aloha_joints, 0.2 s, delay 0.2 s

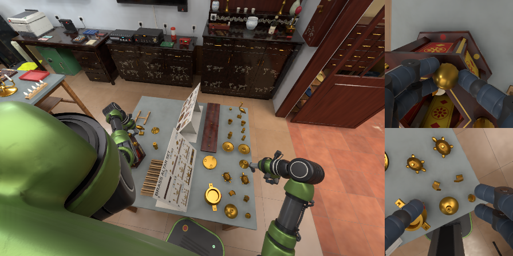R joints -5 1 127 39 -106 115, 463 -127 1146, 17 -2 -99, -9 -100 0, 53, tips 0 -36 145, 12 35 146, -12 34 146. L joints 56 33 54 25 -101 61, 414 681 982, -8 19 -98, 43 -88 -21, 17, tips 0 17 145, 12 -18 146, -12 -16 146. Torso joints 822. Base. Head 28 53. Camera 100 37 1820, 53 28 -80, 47 -88 0
[0.983, 0.574, 0.950, 0.432, -1.759, 1.070, 0.13, 0.000, 0.017, 0.145, 0.012, -0.018, 0.146, -0.012, -0.016, 0.146, -0.080, 0.011, 2.211, 0.684, -1.843, 2.000, 0.42, 0.000, -0.036, 0.145, 0.012, 0.035, 0.146, -0.012, 0.034, 0.146, 0.822, 0.000, 0.000, 0.000, 0.488, 0.919]

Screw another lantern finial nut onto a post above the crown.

[0.954, 0.631, 0.854, 0.026, -1.968, 0.055, 0.02, 0.000, 0.009, 0.143, 0.012, -0.012, 0.144, -0.012, -0.010, 0.144, -0.080, 0.012, 2.210, 0.683, -1.843, 2.000, 0.42, 0.000, -0.036, 0.145, 0.012, 0.035, 0.147, -0.012, 0.035, 0.146, 0.822, 0.000, 0.000, 0.000, 0.487, 0.919]
